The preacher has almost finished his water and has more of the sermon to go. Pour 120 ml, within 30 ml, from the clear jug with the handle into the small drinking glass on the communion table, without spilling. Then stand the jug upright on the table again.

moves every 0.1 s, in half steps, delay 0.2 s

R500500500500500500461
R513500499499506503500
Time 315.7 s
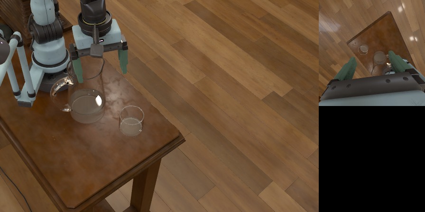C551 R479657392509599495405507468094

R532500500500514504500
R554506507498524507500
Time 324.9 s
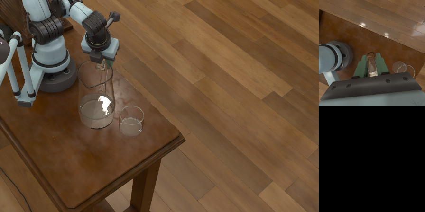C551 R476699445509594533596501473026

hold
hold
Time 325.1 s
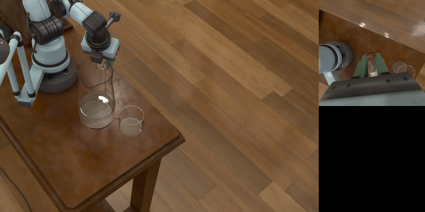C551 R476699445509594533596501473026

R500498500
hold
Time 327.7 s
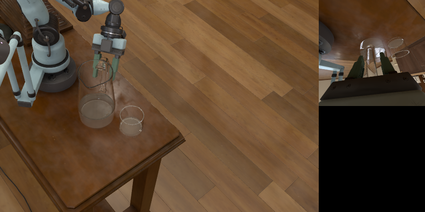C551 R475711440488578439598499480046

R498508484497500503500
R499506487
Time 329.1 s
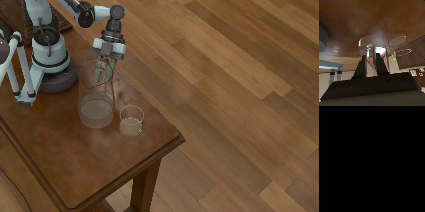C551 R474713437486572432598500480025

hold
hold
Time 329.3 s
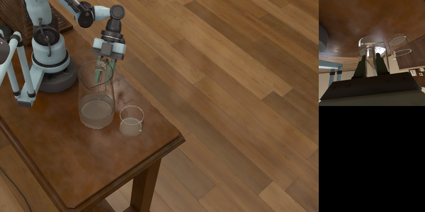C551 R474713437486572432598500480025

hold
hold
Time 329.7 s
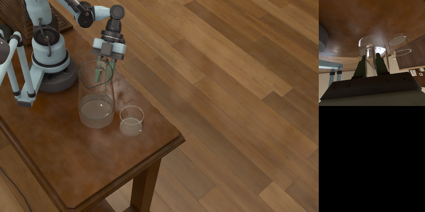C551 R474713437486572432598500480025

R499490498
R499480498
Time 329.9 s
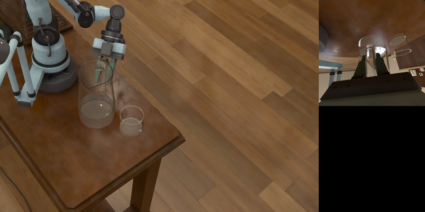C551 R474713437486572432598500480025

R500470500
R499460498
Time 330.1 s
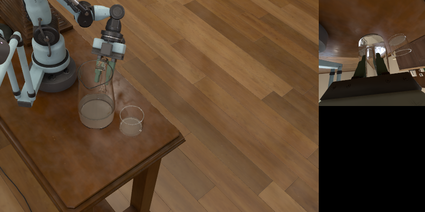C551 R474712437486574434598500480025

R500450500
R500456500494500500500
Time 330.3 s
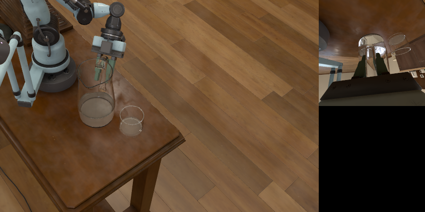C551 R474709437486574434598500480025

R500468500
R499482498
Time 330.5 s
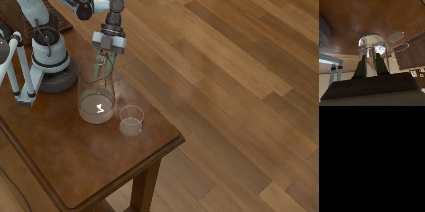C551 R474705437486574434598500480025

hold
R500492500
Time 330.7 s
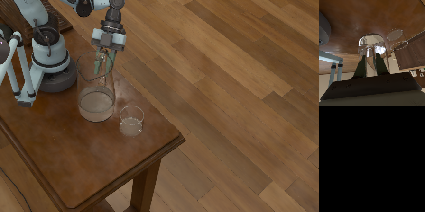C551 R474704437487574434598500480025

hold
R501492502492500501500
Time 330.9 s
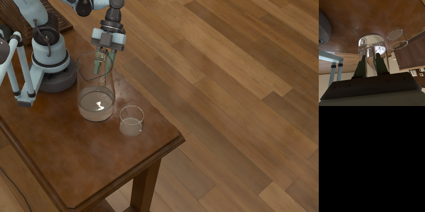C551 R474704437487574434598500480025

R504486509496502501500
R508480521502506499500
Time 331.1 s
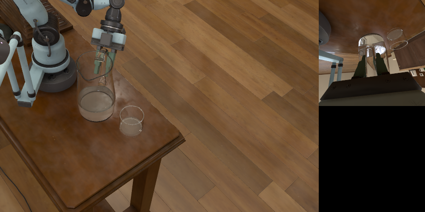C551 R474704437487574434598500480025

R514474531510508498500
R522472534516510496500
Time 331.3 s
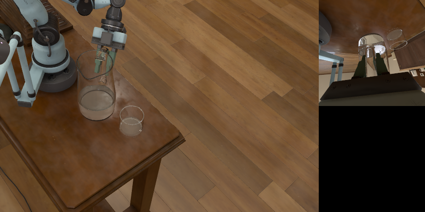C551 R475702439486576436598500478025

R535470534521512494500
R546470531525516492500
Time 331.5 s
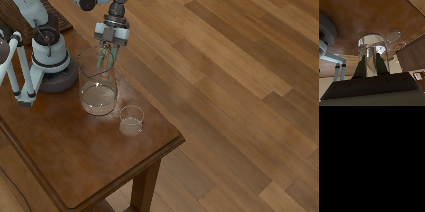C551 R477700443485581443597500474025

R556470523524516491500
R562470517524516491500
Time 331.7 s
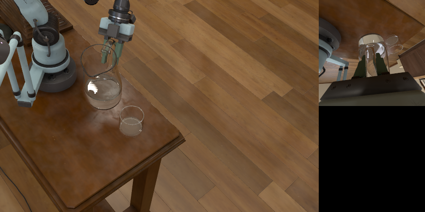C551 R482698446485587454595500469025

R565474507524516489500
R569476501525516488500
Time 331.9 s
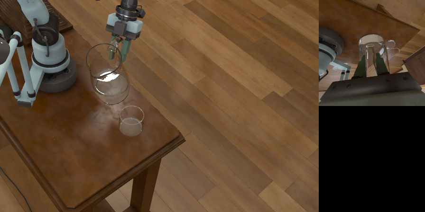C551 R488695448486592464593500463025

R571478496525516486500
R570478492523516487500
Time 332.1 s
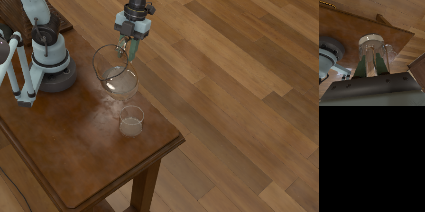C551 R495693448489596476590500457025

R568480488523516487500
R568482487524516484500
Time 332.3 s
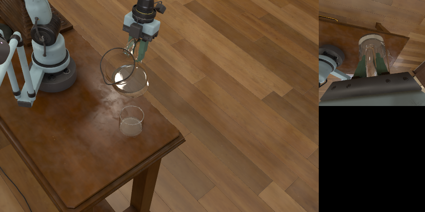C551 R503692448493599487588500452025

R565486485525516482500
R561490485523516482500
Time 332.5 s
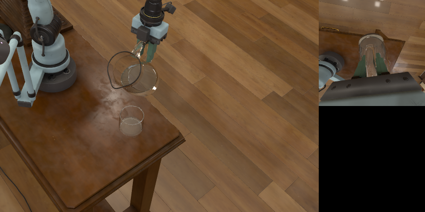C551 R508691447497600494586500448025

R553494486522516485500
R547498488519514484500
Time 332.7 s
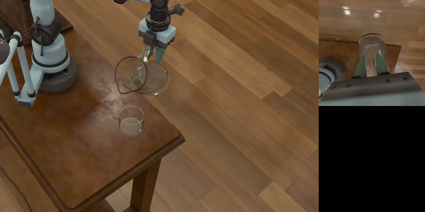C551 R516690445506600507581499442025

R539502491518512485500
R532504494516512487500
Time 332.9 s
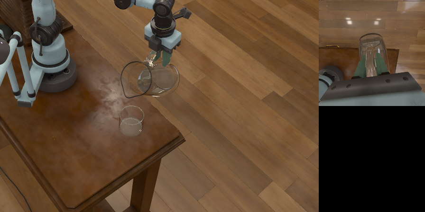C551 R521691443513598515578499437025

R526506496513510489500
R518506497509508490500
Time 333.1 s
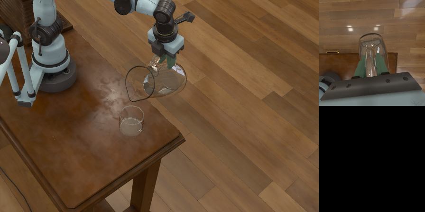C551 R525692443519596520575499434025

R514504497508506493500
R509502496505504496500
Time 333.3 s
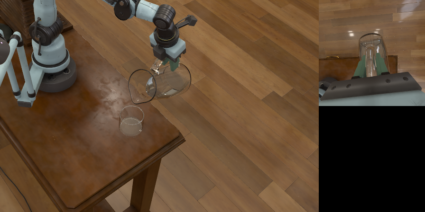C551 R527694443523595523573499432025

hold
R500496500502500499500
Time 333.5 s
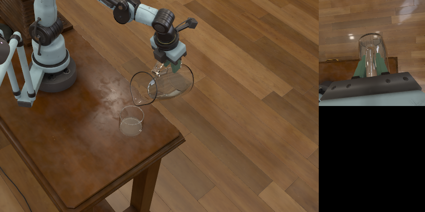C551 R529695442525594525572499431025

hold
R500492500502500499500
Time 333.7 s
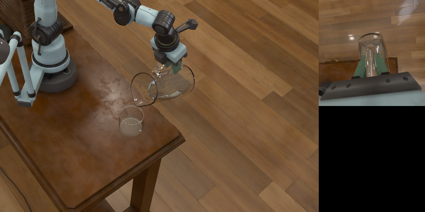C551 R529695442525594525572499431025

R500492500502500499500
hold
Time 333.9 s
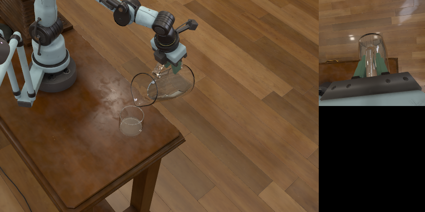C551 R529695442525593526572500431025

R497494499502500499500
hold
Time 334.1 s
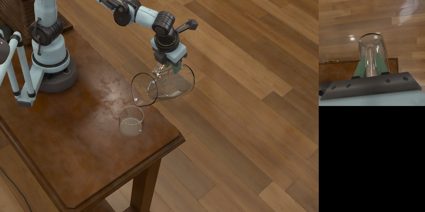C551 R529695442525593526572500431025

R499492498
hold
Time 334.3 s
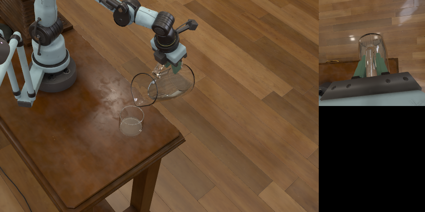C551 R529695442525593527572500431025

hold
hold
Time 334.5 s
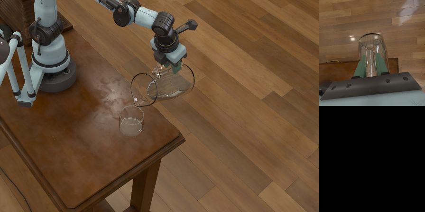C551 R529695442525593526572500431025

hold
hold
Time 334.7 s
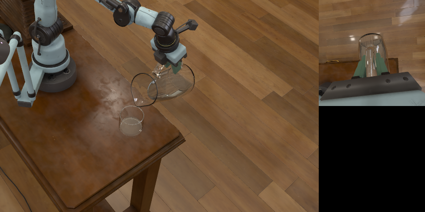C551 R529695442525593526572500431025

hold
hold
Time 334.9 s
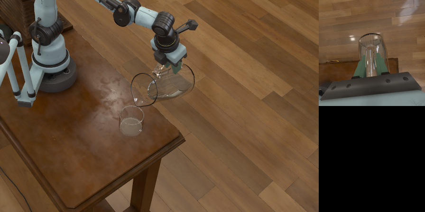C551 R529695442525593526572500431025

hold
R497492499503500497500
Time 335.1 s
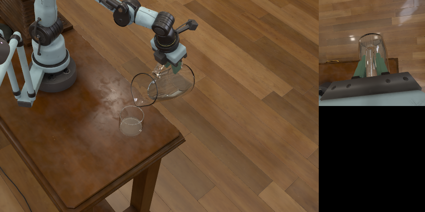C551 R529695442525593526572500431025

R497490497506500493500
R493488494508500493500
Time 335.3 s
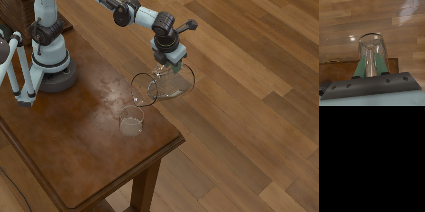C551 R529695442526593527572500431025

R493486492510500492500
R493486492510500492500
